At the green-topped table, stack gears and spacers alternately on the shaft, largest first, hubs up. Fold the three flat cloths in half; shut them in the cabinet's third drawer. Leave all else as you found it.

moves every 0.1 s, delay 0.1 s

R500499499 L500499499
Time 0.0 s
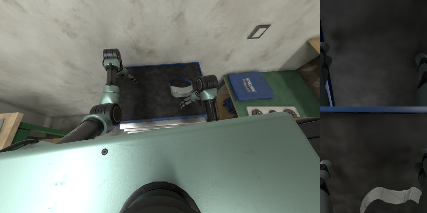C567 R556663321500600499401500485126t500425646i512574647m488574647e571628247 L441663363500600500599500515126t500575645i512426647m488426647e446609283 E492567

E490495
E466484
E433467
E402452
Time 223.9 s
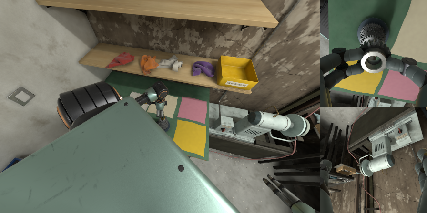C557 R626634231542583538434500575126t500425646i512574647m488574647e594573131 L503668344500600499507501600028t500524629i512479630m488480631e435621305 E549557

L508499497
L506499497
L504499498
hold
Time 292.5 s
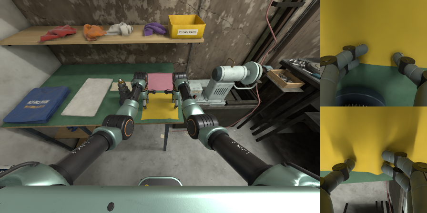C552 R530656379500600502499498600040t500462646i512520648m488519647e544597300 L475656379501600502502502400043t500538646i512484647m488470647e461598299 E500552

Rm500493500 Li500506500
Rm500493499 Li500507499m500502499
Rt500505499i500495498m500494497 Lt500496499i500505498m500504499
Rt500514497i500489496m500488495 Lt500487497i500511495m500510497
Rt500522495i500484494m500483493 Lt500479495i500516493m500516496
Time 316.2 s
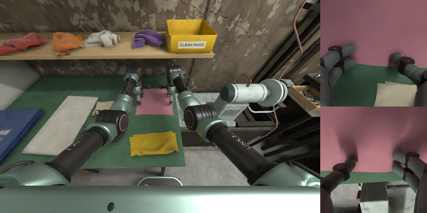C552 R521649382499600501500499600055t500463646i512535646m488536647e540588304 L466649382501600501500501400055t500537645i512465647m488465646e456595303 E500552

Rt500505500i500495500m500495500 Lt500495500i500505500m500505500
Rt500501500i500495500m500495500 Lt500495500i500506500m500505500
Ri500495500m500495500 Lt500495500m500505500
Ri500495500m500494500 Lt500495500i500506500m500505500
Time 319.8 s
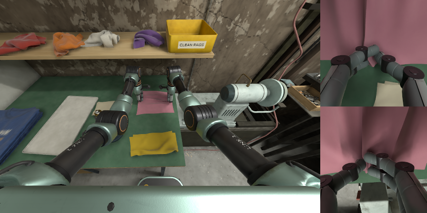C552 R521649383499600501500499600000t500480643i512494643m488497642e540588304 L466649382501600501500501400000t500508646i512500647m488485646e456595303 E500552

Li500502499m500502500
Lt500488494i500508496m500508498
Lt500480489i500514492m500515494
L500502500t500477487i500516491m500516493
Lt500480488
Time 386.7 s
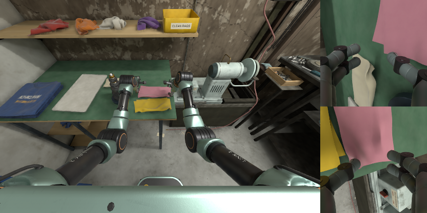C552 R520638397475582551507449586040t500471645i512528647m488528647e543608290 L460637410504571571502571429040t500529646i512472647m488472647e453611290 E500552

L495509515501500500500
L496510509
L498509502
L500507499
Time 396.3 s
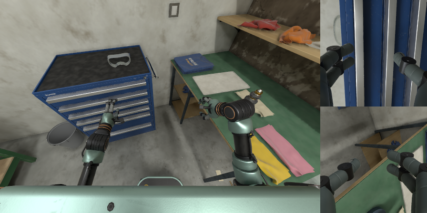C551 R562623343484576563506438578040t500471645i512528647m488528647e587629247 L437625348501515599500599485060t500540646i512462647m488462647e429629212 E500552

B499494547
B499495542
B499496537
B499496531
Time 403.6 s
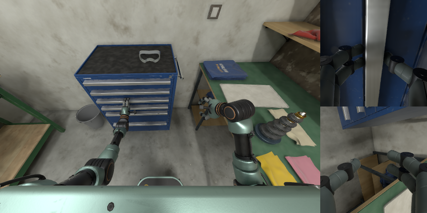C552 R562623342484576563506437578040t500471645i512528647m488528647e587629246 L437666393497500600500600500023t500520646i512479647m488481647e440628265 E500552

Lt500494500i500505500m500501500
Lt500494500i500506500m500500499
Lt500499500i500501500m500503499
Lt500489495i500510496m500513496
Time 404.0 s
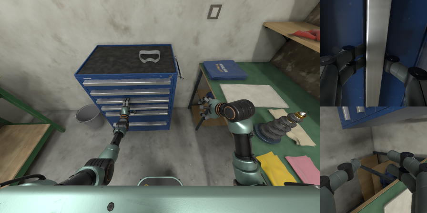C552 R562623342484576563506437578040t500471645i512528647m488528647e587629247 L437666393497500600500600500014t500514646i512483648m488482647e440628265 E500552

Lt500479488i500519491m500522491
Lt500471482i500526487m500527487
Li500524489
Lt500474484
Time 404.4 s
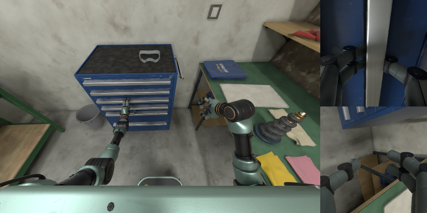C552 R562623342484576563506438578040t500471645i512528647m488528647e587629246 L437665394497499600500600501008t500510644i512485646m488485646e440628265 E500552

Lt500475485m500525489
hold
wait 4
L500500497498500499500
hold
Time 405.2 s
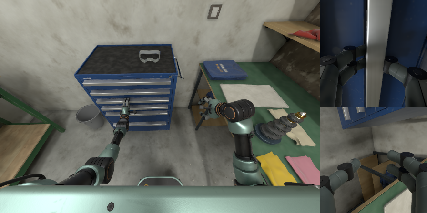C552 R562623342484576563506438578040t500471645i512528647m488528647e587629246 L437665393497498600500600502007t500510644i512486646m488486646e440628265 E500552

hold
hold
L500500495
L500500493
L500500492
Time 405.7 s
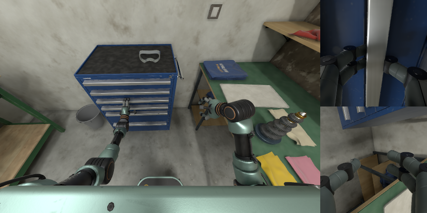C552 R562623342484576563506438578040t500471645i512528647m488528647e587629246 L437665393497498600500600502007t500510644i512486646m488486646e440628265 E500552

L500500491
L501500490
L501500489
hold
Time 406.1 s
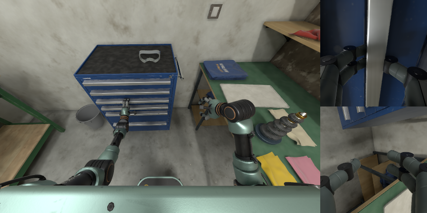C552 R562623342484576563506438578040t500471645i512528647m488528647e587629245 L437665391497498600500600502008t500510644i512486646m488486646e440628263 E500552

hold
hold
hold
L500500493
L500500490
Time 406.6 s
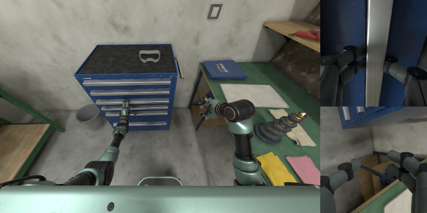C552 R562623342484576563506438578040t500471645i512528647m488528647e587629246 L437665391497497600500600503007t500510644i512486646m488486646e440629262 E500552

L501500486
L501500483
L501500481
L501500480
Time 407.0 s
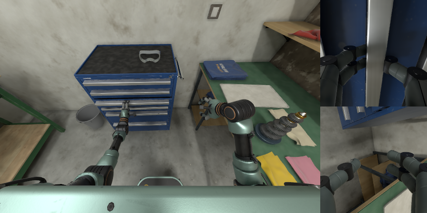C552 R562623342484576563506437578040t500471645i512528647m488528647e587629246 L437665387497498600500600502007t500510644i512486646m488486646e440631257 E500552

L501500477
L501500473
L501500471
L501500470
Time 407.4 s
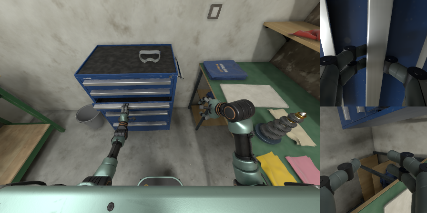C552 R562623342484576563506438578040t500471645i512528647m488528647e587629246 L438665378497498600500600502007t500510644i512486646m488486646e440633247 E500552

L501500471
L501500472
L501500472
L501500471
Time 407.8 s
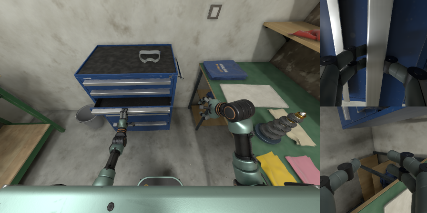C552 R562623342484576563506438578040t500471645i512528647m488528647e587629246 L438665366497498600500600502007t500510644i512486646m488486646e440634235 E500552

L501500471t500476486i500523489m500525488
L501500471
L501500471
L501500471
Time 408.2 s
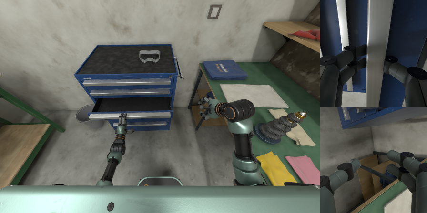C552 R562623342484576563506438578040t500471645i512528647m488528647e587629247 L438665355497498600500600502007t500510644i512486645m488486646e440633224 E500552

L501500471
L501500471
L501500471
L501500472
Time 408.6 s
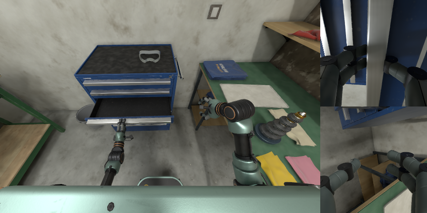C552 R562623343484576563506438578040t500471645i512528647m488528647e587629247 L439665343497498600500600502007t500510644i512486645m488486646e440631214 E500552

L501501475
L501501478
L501500481
L501500484
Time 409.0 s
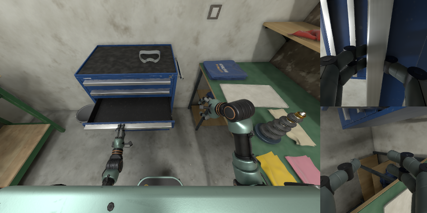C551 R562623343484576563506437578040t500471645i512528647m488528647e587629247 L439665334497497600500600503007t500510644i512486645m488486646e441628206 E500552

L501501487
L501501490
hold
hold
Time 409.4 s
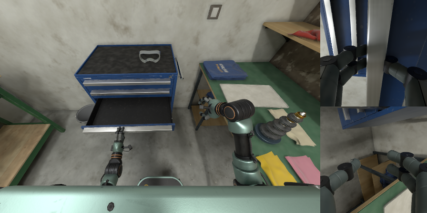C551 R562623343484576563506437578040t500471645i512528647m488528647e587629247 L439665329497497600501600503007t500510644i512486645m488486646e441626202 E500552

hold
L500501495
L500501493
L501501491
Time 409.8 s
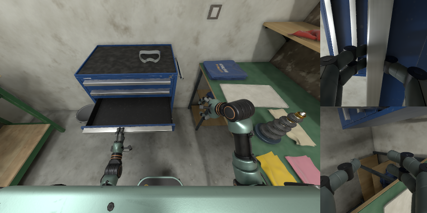C552 R562623343484576563506438578040t500471645i512528647m488528647e587629247 L439665328497497600500600503007t500510644i512486645m488486646e441626201 E500552

L501500489
L501500488
L501501488
L501501488
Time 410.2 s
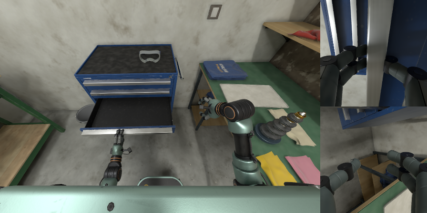C552 R562623343484576563506437578040t500471645i512528647m488528647e587629247 L439665324497497600501600503007t500510644i512486645m488486646e441625199 E500552

L501501488
L501501488
L501501488
L501501490
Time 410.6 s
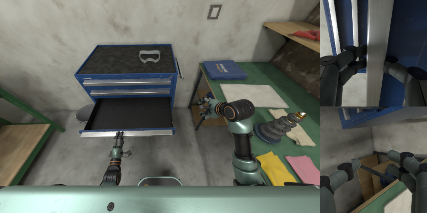C551 R562623343484576563506438578040t500471645i512528647m488528647e587629247 L439665321497497600501600503007t500510644i512486645m488486646e441623196 E500552

L501501492
hold
hold
hold
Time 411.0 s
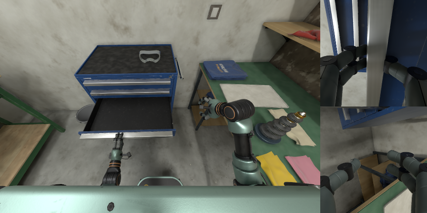C551 R562623343484576563506437578040t500471645i512528647m488528647e587629247 L440665319497497600501600503007t500510644i512486645m488486646e441622194 E500552

L501501496
L501501493
L501501491
L501501489
L501501490
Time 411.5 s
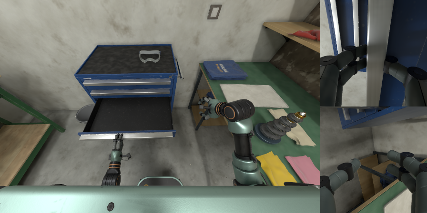C551 R562623343484576563506437578040t500471645i512528647m488528647e587629247 L440665317497497600501600503007t500510644i512486645m488486646e441622193 E500552

L501501492
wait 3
Lt500488494i500512495m500513495
Lt500501500i500501500m500501500
Lt500501500i500499500m500499500
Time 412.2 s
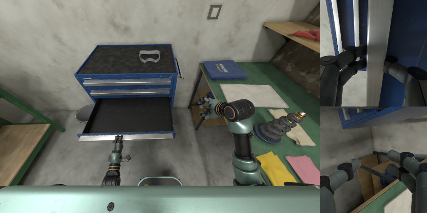C551 R562623343484576563506437578040t500471645i512528647m488528647e587629247 L440665315497497600501600503007t500510644i512486645m488486646e441621192 E500552

Lt500502500i500498500m500498500
Lt500502500i500497500m500497500
Lt500509500i500493500m500493500
L500499499t500519501i500484500m500485500
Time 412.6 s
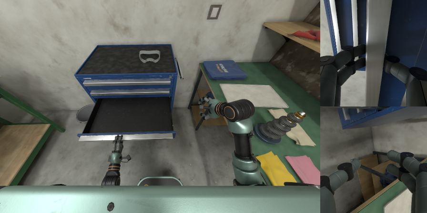C551 R562623343484576563506437578040t500471645i512528647m488528647e587629247 L440666315497499600501600501015t500514644i512482646m488482647e441620191 E500552

Lt500516501i500486500m500487500
Li500493500m500492500
Lm500498500
hold
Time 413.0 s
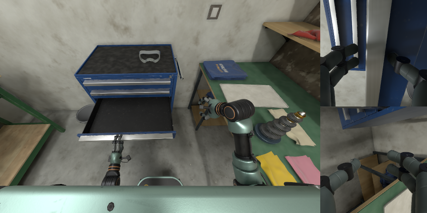C551 R562623343484576563506437578040t500471645i512528647m488528647e587629247 L440666315497500600501600500044t500530645i512469646m488469647e441620191 E500552

hold
L500498495501500500500
L500497489502500500500
L500497483
L500498479
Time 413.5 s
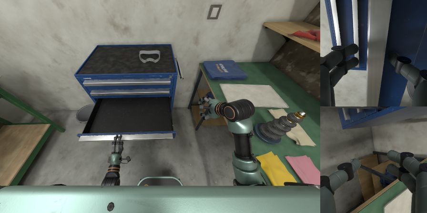C551 R562623343484576563506437578040t500471645i512528647m488528647e587629247 L440665312497499600501600501045t500531645i512469646m488469647e441619189 E500552

L499496475499500500500
L499491474497500500500
L499477481
L500464491500499501500
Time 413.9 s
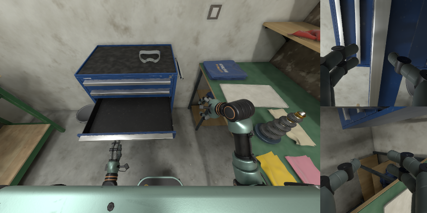C551 R562623343484576563506437578040t500471645i512528647m488528647e587629247 L440663302497501600501600499045t500531645i512469646m488469647e441613182 E500552

L501460503501500500500
L502460512502501499500
L503465521501502499500
L504469527499502499500
